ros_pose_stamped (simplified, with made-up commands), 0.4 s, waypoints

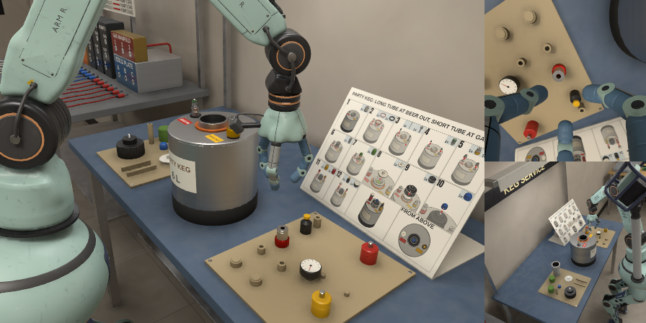R 370 -192 160, 0 1 -100, 84 54 1, 44, tips 0 -30 147, 26 15 147, -26 15 147. Base. Camera -136 -755 556, 53 73 -43, 81 -59 1
pose: {position: {x: 0.3704, y: -0.1922, z: 0.1598}, orientation: {x: -0.481, y: -0.877, z: -0.005, w: 0.002}}
gripper: {position: 0.0436}
thumb: {thumb_x: 0.0000, thumb_y: -0.0297, thumb_z: 0.1468}
index: {index_x: 0.0261, index_y: 0.0145, index_z: 0.1469}
middle: {middle_x: -0.0257, middle_y: 0.0150, middle_z: 0.1469}
base: {forward: 0.0000, left: 0.0000, turn_left: 0.000}

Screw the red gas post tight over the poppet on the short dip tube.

pose: {position: {x: 0.3712, y: -0.2059, z: 0.1017}, orientation: {x: -0.108, y: -0.994, z: -0.003, w: -0.002}}
gripper: {position: 0.0431}
index: {index_x: 0.0260, index_y: 0.0139, index_z: 0.1468}
middle: {middle_x: -0.0257, middle_y: 0.0150, middle_z: 0.1470}
